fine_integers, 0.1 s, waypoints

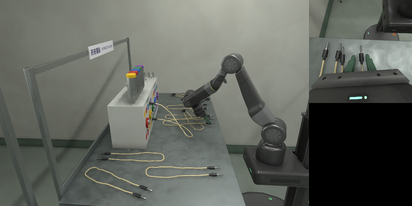R 382 -270 26, -56 -8 -82, -14 99 0, 30. Base. Camera 547 1106 686, 14 -92 -36, -99 -13 -5
38222,-27016,2620,1738,-25309,510,3026,0,0,0

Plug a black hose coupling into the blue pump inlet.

38217,-27033,1694,1725,-25299,542,26,-7,-23,0
